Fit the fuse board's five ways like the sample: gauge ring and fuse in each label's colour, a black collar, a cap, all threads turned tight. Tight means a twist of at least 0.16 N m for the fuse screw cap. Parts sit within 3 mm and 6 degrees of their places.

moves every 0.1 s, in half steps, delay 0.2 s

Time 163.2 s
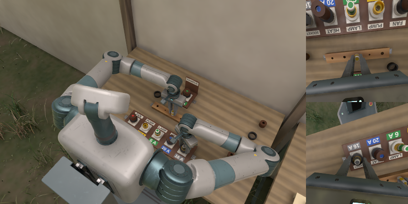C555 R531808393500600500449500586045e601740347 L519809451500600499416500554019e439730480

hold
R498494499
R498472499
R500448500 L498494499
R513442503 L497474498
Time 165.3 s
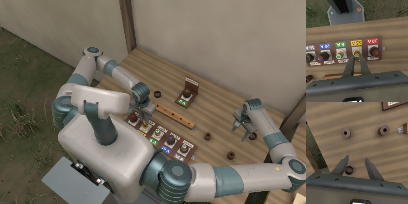C555 R605804409499600499449500586065e613720326 L479795430500600500416500554019e414727485

R559514513
R526516505
R509516502
R500510500501500498500
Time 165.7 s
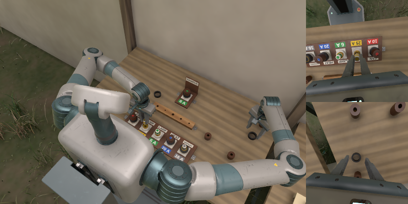C555 R627805413499600499449500586065e612720331 L479797430500600500416500554019e413727485

hold
R497500500
hold
hold
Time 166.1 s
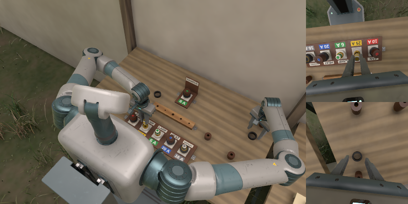C555 R628808413500600500449500586065e612721332 L479797430500600500416500554019e413727485

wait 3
R496514499 L497504498
R496532499e495512513 L494510498
R496546499 L492516497
R497548500 L494518498
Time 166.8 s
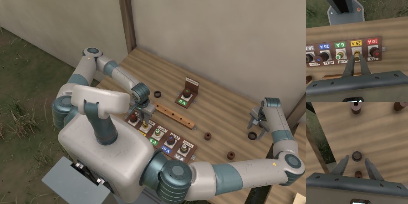C555 R628809414500600500449500586065e612722332 L479797430500600500416500554019e413727485

R498536499 L497518498
R498522499 L498516499
R498510499 L498512499
hold
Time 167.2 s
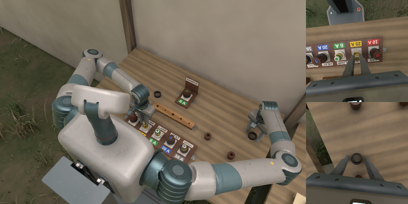C555 R628816414500600500449500586065e611725333 L478800430500600500416500554019e413729484

hold
hold
hold
R498496499501500498460 L498510499
R498496499501500498460 L498518499
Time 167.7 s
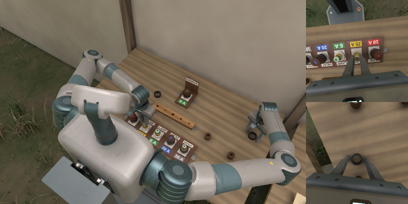C555 R628817414500600500449500586065e611725334 L478801430500600500416500554019e412730484

R498496499500500500460 L498520499
R497498500500500500490 L498514499500500500513
R497498500500500500490
R497498500500500500490
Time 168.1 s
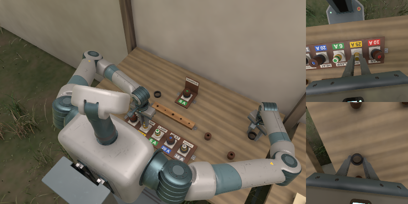C555 R628817414500600500449500586046e611725333 L478804430500600500416500554019e412732483

hold
L497496498
L497476500
R497492498 L498454503500500500532
R488472499 L504446518
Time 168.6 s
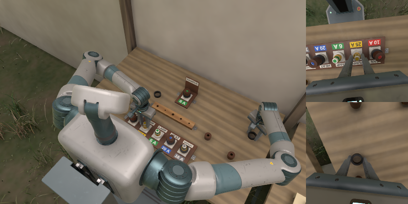C555 R628817414500600500449500586046e611725334 L478804430500600500416500554032e412732483

R476448499 L510452539
R439432500 L522474576
R396430503 L531494610e471460511
R359442502 L537510638
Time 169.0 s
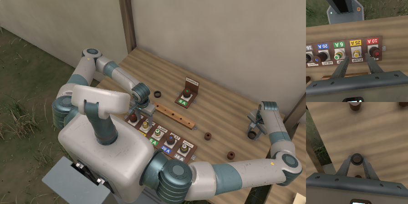C555 R627814414500600500449500586046e611724333 L479798432500600500416500554064e412728485

R338456505e500490513 L541518652
R329470504 L542522657
R325476503 L545524657
R324480502 L543526656
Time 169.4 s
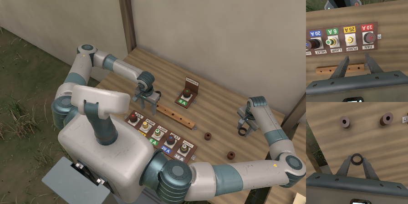C555 R612805414501600500449500586046e612721330 L484797448500600499416500554064e407722486

R324480502 L543524653504500498500
R322480503e477518571 L536522635e532496502
R324480504 L532518611
R325480503 L519518576
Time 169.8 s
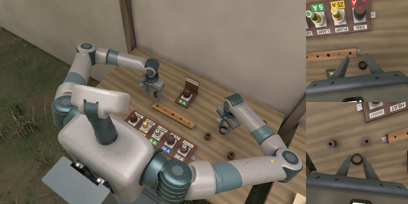C555 R582801415501600500449500586046e611723336 L491802475499600499416500554064e408721486

R325480503 L512520543
R325480500 L505520519
R325480503e437526616 L502516507
R325480503
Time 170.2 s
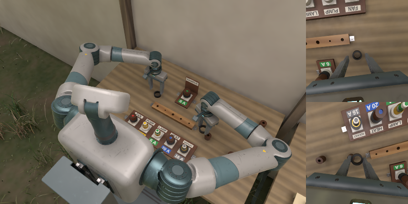C555 R554799416501600500449500586046e606726349 L496805490500600499416500554064e412721486

R327480504
R328480502
R331482502
R345488500
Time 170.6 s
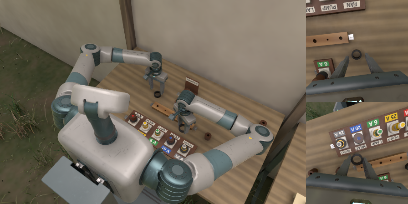C555 R527796417501600500449500586046e595730368 L496808491500600500416500554064e412722486

R370496500 L500498497
R410508498e434518555
R448518498
R477522497
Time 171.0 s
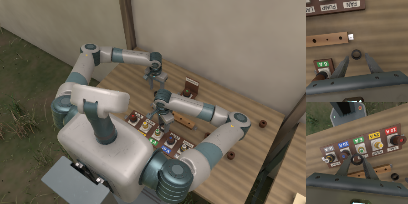C555 R502794418500600500449500586046e579735385 L496808492500600500416500554064e412722486

R492518497
R500512497
hold
hold
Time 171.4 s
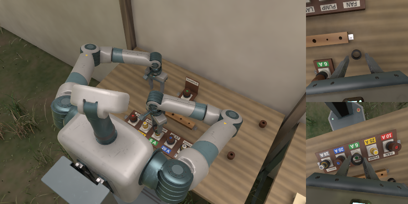C555 R495797418500600500449500586046e574738389 L496808491500600500416500554064e412722486

hold
L500498497
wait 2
R500498497
L501498496
R501498496 L504498495
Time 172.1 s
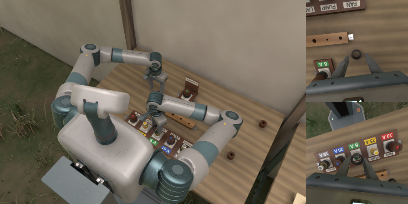C555 R495798418500600500449500586046e574738388 L496808491500600500416500554064e412722486

hold
hold
hold
hold
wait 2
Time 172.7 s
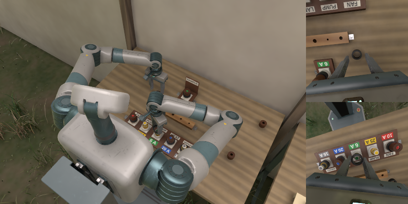C555 R496798418500600500449500586046e574738388 L496808491500600500416500554064e413722486

hold
R502508497 L501514496
R504518498 L501532496
R504530498 L501548496
R501534498 L500548497
R501532498 L500538497
R500526497 L500522497500500500500
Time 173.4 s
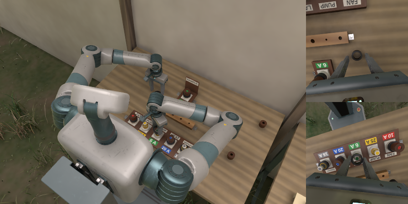C555 R496800418500600500449500586046e574739387 L496812491500600500416500554064e413725485

R500520497
R500516497
R500510497
hold
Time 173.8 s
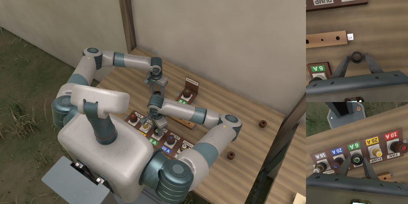C555 R496804418500600500449500586046e574742386 L496817491500600500416500554064e414727485

hold
hold
R501508498 L500498497500500500460
R501514498 L500498497500500500460
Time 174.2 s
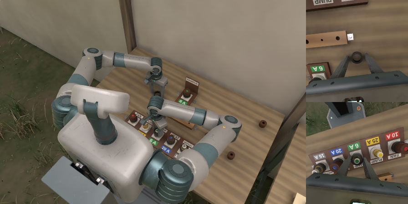C555 R496806418500600500449500586046e574743386 L496817491500600500416500554064e414727485

R500516497 L500498497500500500460
R500512497500500500513 L500498497500500500490
L500498497500500500490
L501498496500500500490
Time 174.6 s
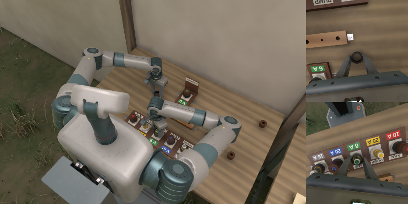C555 R496808418500600500449500586046e574744385 L496817491500600500416500554046e414728485

hold
R501494496
R501472496 L501498498
R502446497 L500494497
R508426496500490500500e516452515 L499472492
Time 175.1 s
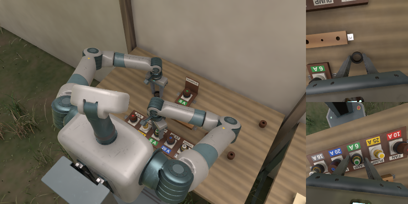C555 R496809418500600500449500586059e573744385 L496817491500600500416500554046e414728485

R522424492500478500496e529442508 L494446478
R556440478500454500500 L484424442
R592462463500430500500 L472418402e473466509
R627482452500408500500 L464426368e471470508
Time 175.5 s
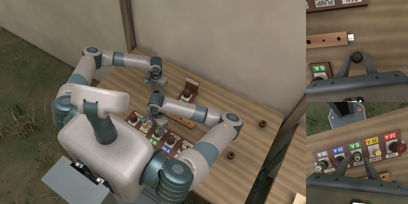C555 R497800418500600500446500584055e575739387 L496814490500600500416500554046e413726485

R646494444500394500500e620426388 L459440348
R652500442500388500500e616418378 L455452340
R651502443500384500500e603420372 L452460343
R644504445500382500500e591426368 L454464347
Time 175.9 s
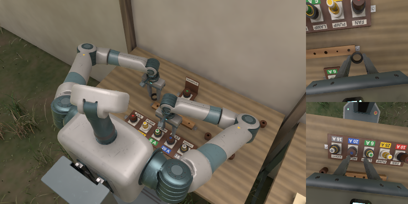C555 R514796412500600500415500553055e590729376 L492803473501600501416500554046e408721486

R639504449500382500500 L455466353
R635502448501382498500 L459470364
R632502448500384497500 L464478380
R631502450500384497500 L469486400
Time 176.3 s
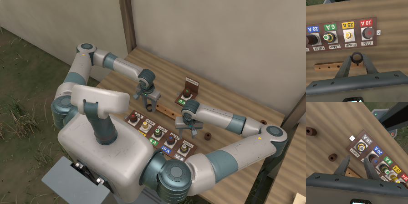C555 R537796403499600500400499493055e606717355 L485797449501600501416500554046e408722486

R629502451498386499500 L478500427
R628502453500388500500 L486512453
R628504453500392500500e519462388 L491518475
R628506453501394498500e512466397 L494518488
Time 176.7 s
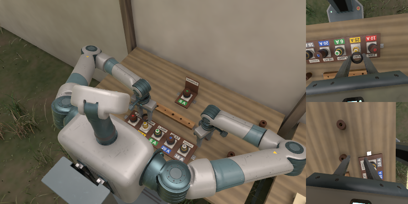C555 R555797397500600500419500442055e614709335 L480794434500600500416500554046e413725485

R625508453501394498500 L497514495
R616518456501394498500
R599528461501396498500
R567534473501406498500
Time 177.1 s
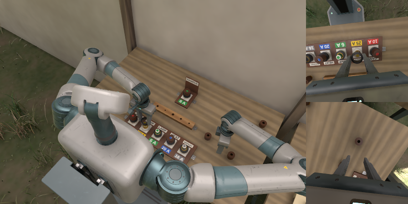C555 R578798389499600500471500404055e616704317 L479797430500600500416500554046e414728485

R537536486501422498500 L497500500
R515530494500448497500
R504520498
R498510499
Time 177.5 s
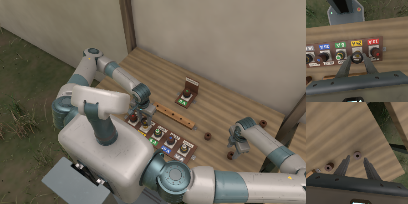C555 R591802384499600500518501402055e616703309 L479797430500600500416500554046e414728484

R496504499500496500500
hold
hold
hold
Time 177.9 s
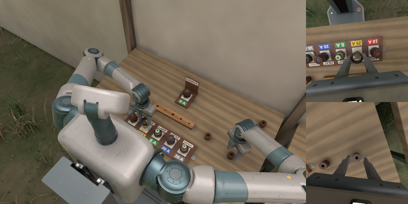C555 R592806383500600500534500406055e616705309 L479798430500600500416500554046e414728484

hold
hold
R497496500 L497500500
R496496502
L494500501
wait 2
L498498499
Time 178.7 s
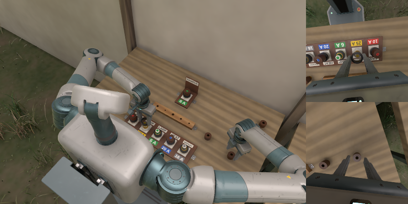C555 R592806384500600500535500406055e616705309 L479798430500600500416500554046e414728484

hold
hold
hold
hold
hold
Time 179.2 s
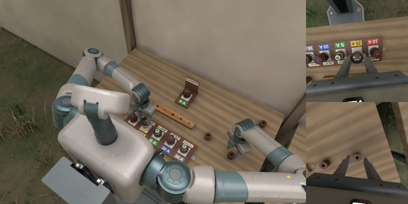C555 R592806384500600500535500406055e616705309 L479798430500600500416500554046e413728484

R498514499 L496508499
R498530499 L496518499
R498542499e500512520 L496530499
R498542499e499514517 L496534499
R498532499 L498532499
R498518499 L497528498
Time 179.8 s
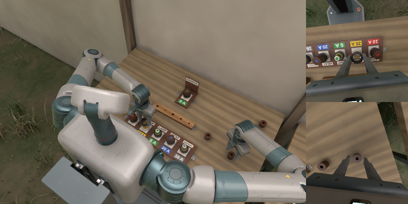C555 R592809384500600500535500406055e616706311 L478799430500600500416500554046e413729484

L498522499
L497516498
L497510500
hold
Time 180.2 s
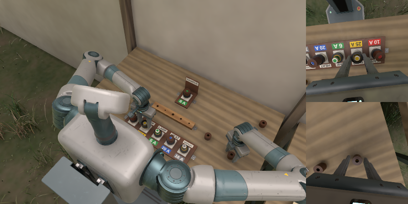C555 R592814384499600500535500406055e616707312 L478805430500600500416500554046e412732483

hold
hold
hold
R496498499500500500460 L498508499
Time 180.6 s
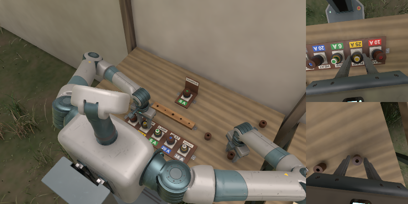C555 R592814384500600500535500406055e616707312 L478806430500600500416500554046e412733483

R496498499500500500460 L497516498
R497498500500500500460 L497518498
R498498499 L498512499500500500513
hold
hold
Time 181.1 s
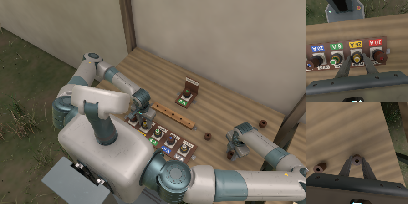C555 R592814384499600500535500406036e616707312 L478808430500600500416500554046e412734482

hold
L497494498
L497470498
R496494499500498500500 L497442500e507462513
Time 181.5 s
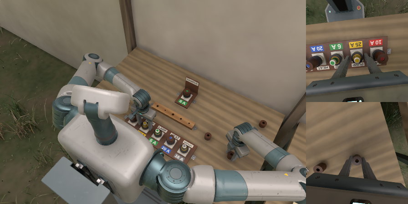C555 R592814384499600500535500406036e616707312 L478809430500600500416500554059e412735482

R490474503500488500500 L492418507e502444520
R478448506501476498500 L484408518
R444430520501456498500 L456422547
R404424532500438500500 L427444577
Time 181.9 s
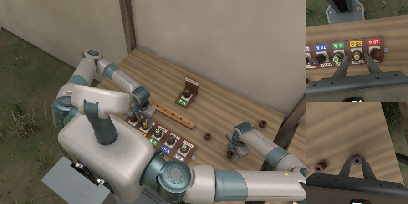C555 R591812384499600500538500407036e616707312 L478801431500600500416500554059e412730484

R369434545498420499500e499478596 L402466606
R348448551498408499500e491480628 L388478623
R341460554498400499500 L382484631
R340468555499396502500 L383486630
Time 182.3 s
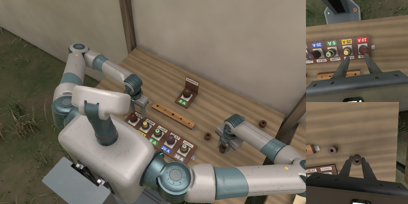C555 R577802389500600500566500425036e616703318 L468792442500600500416500554059e398721486

R340470555499390502500 L392488619
R338470554500388503500 L406490601
R337470553500386503500 L430492577
R340470552500384503500e420476671 L450494555
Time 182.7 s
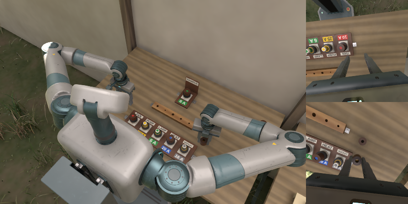C555 R552796398501600500596499473036e613701342 L450790463500600499416501554059e369712480

R340472552500384500500 L470496532
R340472552500386500500 L481496518
R340474552500392500500
R342476552500396503500 L496496502
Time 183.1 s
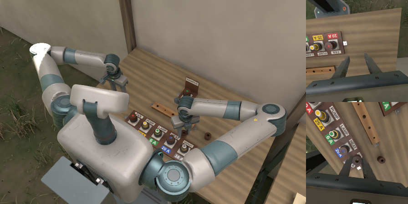C555 R527792407501600500593500536036e601698369 L442789472500600499416501554059e358709475

R360490546500402503500
R383506536500408503500
R424520522502420501500
R459528511502436501500
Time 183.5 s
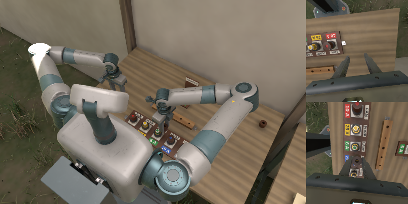C555 R503789416501600499559500580036e582695393 L441789473500600500416500554059e357708474

R485526503502458501500
R496520499
R500512497 L500498497
hold
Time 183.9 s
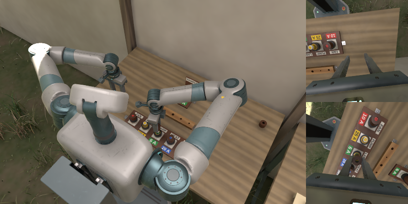C555 R495793418500600500529500596036e573697400 L441789473500600500416500554059e357708474

hold
hold
hold
hold
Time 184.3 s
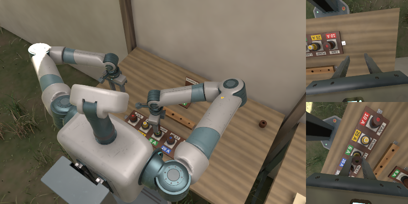C555 R495795418500600500527500596036e573698400 L441789473500600500416500554059e357708474

hold
hold
R502498497 L504498495
R504498495
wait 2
L501496496
hold
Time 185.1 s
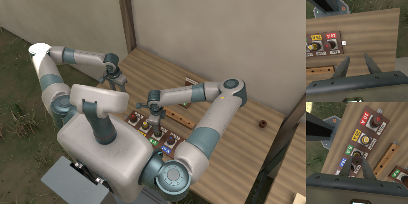C555 R496795418500600500527500596036e573698400 L441789472500600500416500554059e357708474

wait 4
R500500497
R500504497
R500510497
R500516497
R500524497
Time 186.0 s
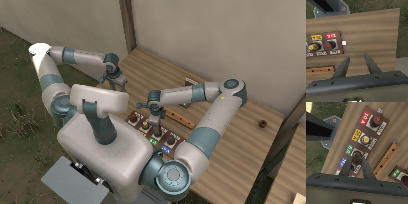C555 R496795418500600500527500596036e573698400 L441789472500600500416500554059e357708474

R500530497
R501530498
R501526498
R501518496
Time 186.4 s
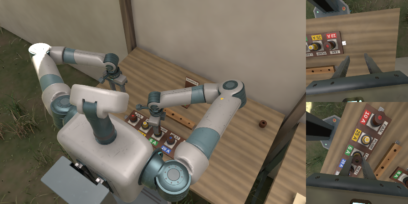C555 R496798418500600500527500596036e573701400 L441789472500600500416500554059e357708474

R501512496
R500506497
hold
hold
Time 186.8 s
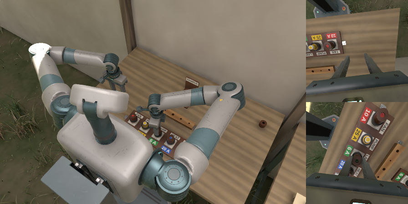C555 R496802418500600500527500596036e572703400 L441789472500600500416500554059e357708474

R500502497500532500500
R500502497500566500500
R500502497500604500500
R500502497500630500500
